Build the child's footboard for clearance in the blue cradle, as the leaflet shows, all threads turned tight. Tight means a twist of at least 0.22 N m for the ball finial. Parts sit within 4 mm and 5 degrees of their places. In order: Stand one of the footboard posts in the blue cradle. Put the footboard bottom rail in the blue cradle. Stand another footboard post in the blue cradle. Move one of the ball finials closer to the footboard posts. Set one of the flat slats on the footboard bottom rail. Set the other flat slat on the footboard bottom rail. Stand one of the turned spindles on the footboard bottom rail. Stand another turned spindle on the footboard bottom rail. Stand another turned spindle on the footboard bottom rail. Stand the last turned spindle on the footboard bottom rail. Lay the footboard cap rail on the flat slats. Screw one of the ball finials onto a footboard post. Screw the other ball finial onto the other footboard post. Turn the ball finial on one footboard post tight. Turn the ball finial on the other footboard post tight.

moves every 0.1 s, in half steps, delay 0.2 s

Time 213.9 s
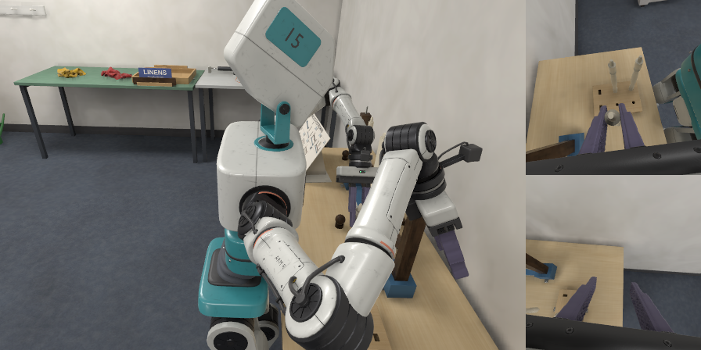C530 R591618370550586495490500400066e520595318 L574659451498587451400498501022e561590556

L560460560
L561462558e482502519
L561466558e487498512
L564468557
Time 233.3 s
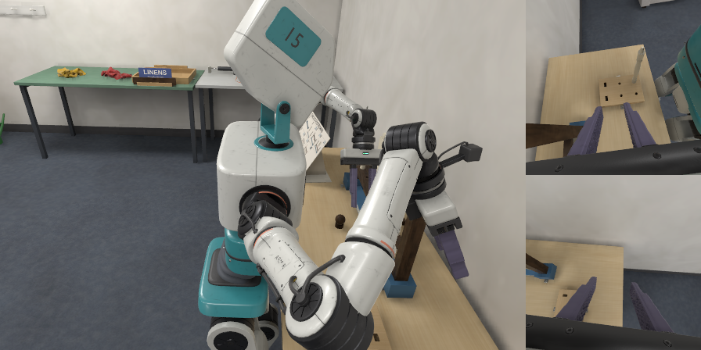C530 R591618370550587495490500400066e520595318 L577653461500586449400500500041e551593568

L449524426e541462428
L448526424
L448528424500500500500
L449528426
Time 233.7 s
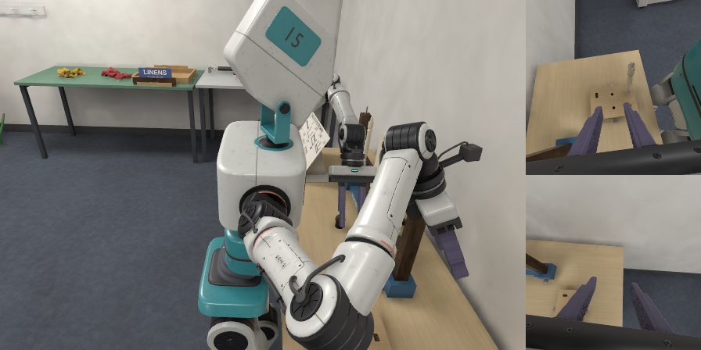C530 R591618370550587495490500400066e520595318 L565660445500586450400500501041e560586554

L453528428
L458532432
L467532442
L481530456e511498433
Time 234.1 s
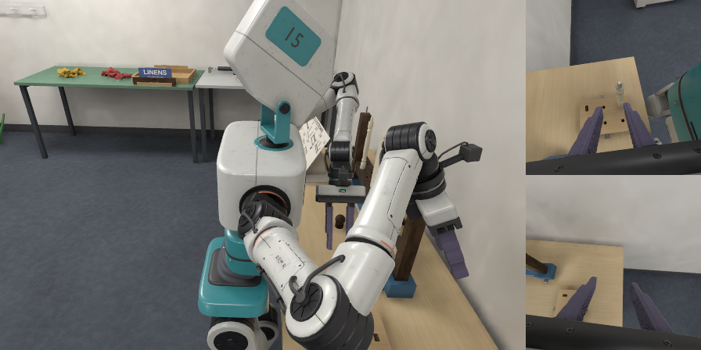C530 R591618370550587495490500400066e520595318 L554666429499587450400500501041e568580533

L492524471
L497514486500502500500
L500506496
L503502499
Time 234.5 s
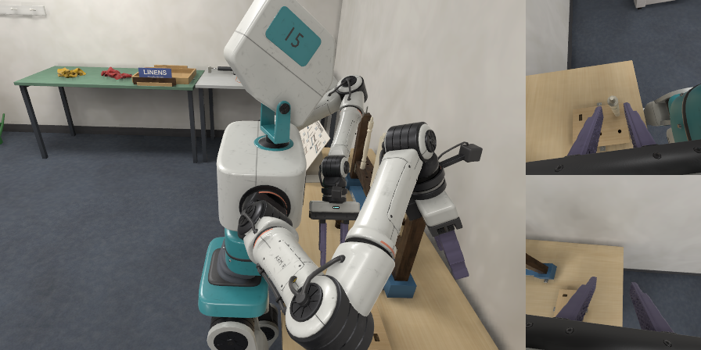C530 R591618370550587495490500400066e520595318 L549673420499587450400500501041e571579517

hold
hold
L500504496
L500512489500498500500
L501526481
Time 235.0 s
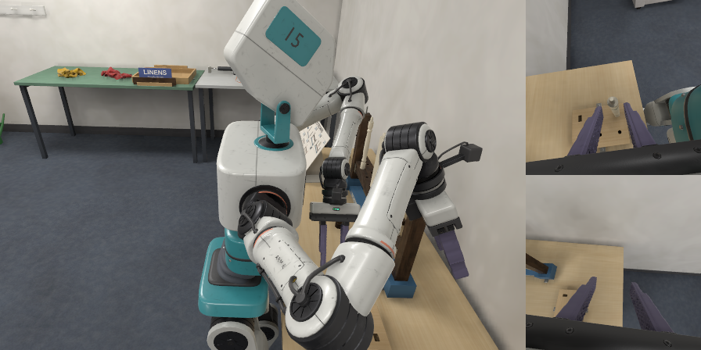C530 R591618370550587495490500400066e520595318 L550673420499587450400500502041e572580516

L499538474
L500546472498500499500
L500546472
L500536478
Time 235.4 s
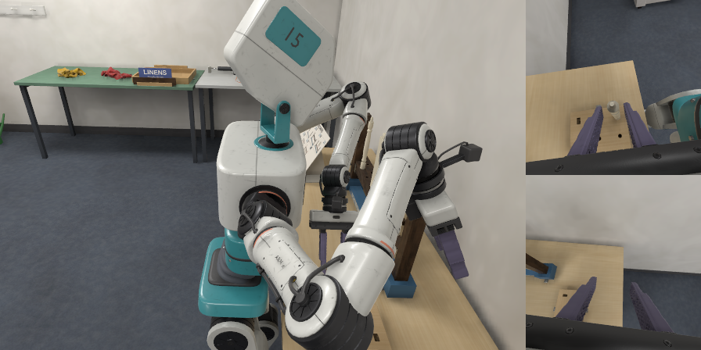C530 R591618370550587495490500400066e520595318 L550678416499587450400500501041e573583510

L499524487e504514478
L500512494e501504487
hold
hold
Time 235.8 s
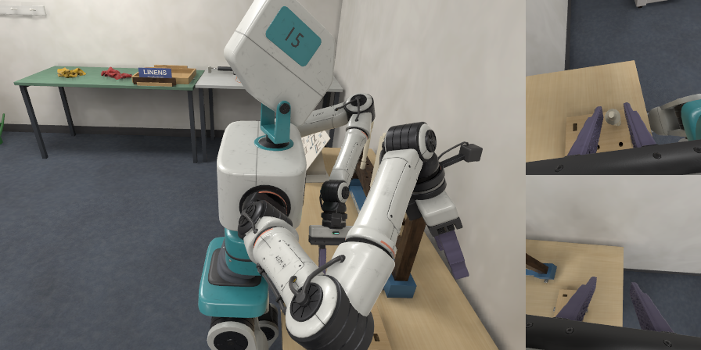C530 R591618370550587495490500400066e520594318 L550687411499586450400500501041e576589504

hold
L500500500500500500460
hold
hold
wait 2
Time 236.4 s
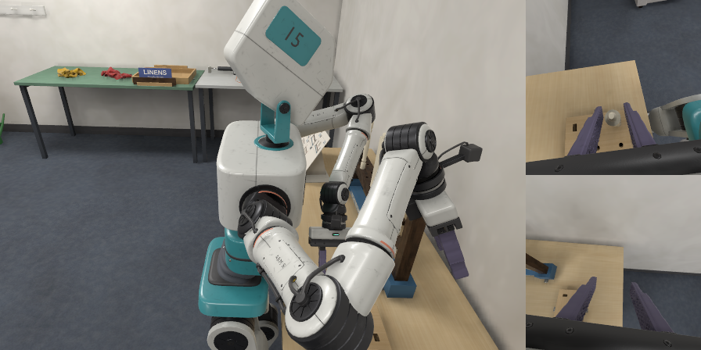C530 R591618370550587495490500400066e520595318 L550687411499586450400500501041e576590503

hold
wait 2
L500492500
L500482500
L499468502
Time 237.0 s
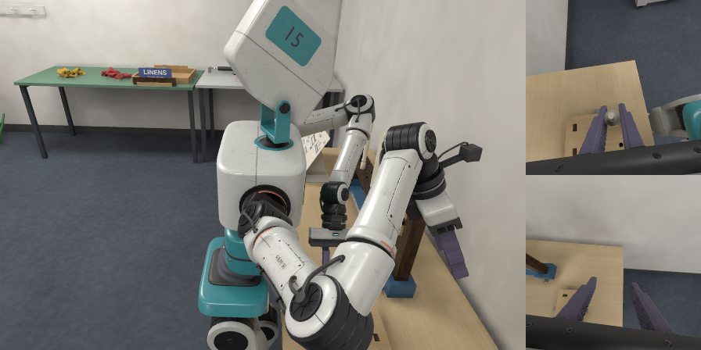C530 R591618370550587495490500400066e520595318 L550687411500586450400500501022e576590503

L502458505
L509452521499496502500
L517452539501494503500
L525458557500492504500e483474577
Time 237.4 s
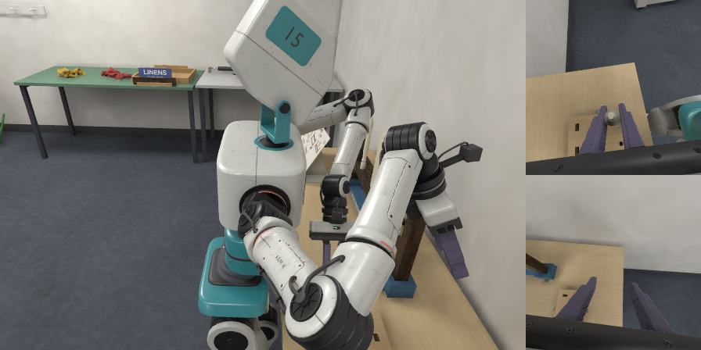C530 R591618370550587495490500400066e520595318 L550680411500586450400500501022e574585506

L531466570500488506500e481484593
L533468580500486506500e478496605
L533470586500486506500e470502609
L534472589502486507500
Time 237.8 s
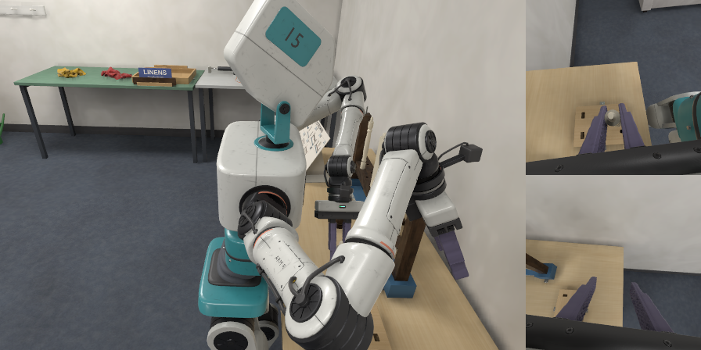C530 R591618370550587495490500400066e520595318 L555671423500586449400497494022e571580523

L535474591502484507500
L534474589502484505500
L534474589502484505500
L533474590504482506500
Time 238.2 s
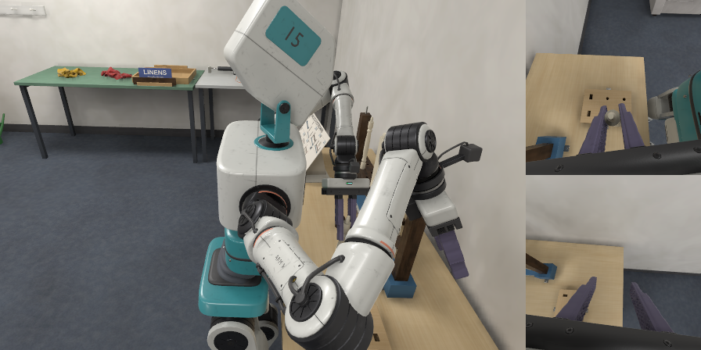C530 R591618370550586495490500400066e520595318 L563664442502586449402492483022e562582548

L532474590504482506500e432522574
L532474590503482503500e430522565
L532474590503482503500
L531474592505480504500
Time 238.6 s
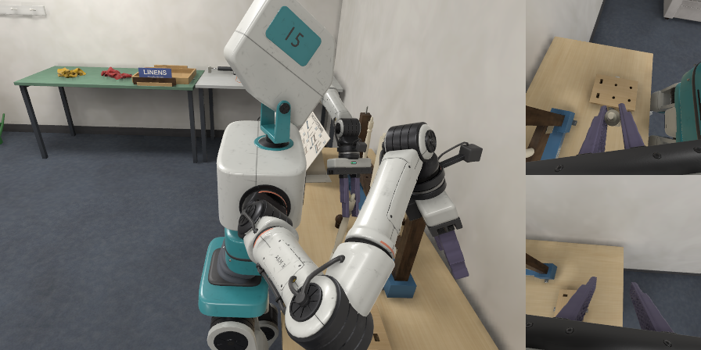C530 R591618370550587495490500400066e520595318 L570658462505587450405488470022e548588568

L530472593505480504500
L530472593505480504500
L528472593505480504500
L528472593506478502500
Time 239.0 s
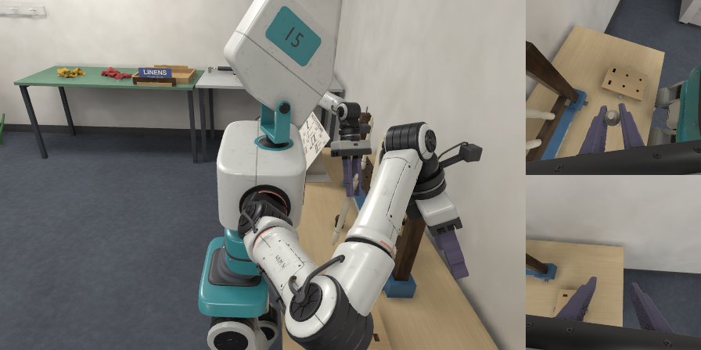C530 R591618370550586495490500400066e520595318 L576652482510588453411486456022e533596580

L530474593506478502500
L531474596506478502500
L531472596506476500500
L530474593506476500500
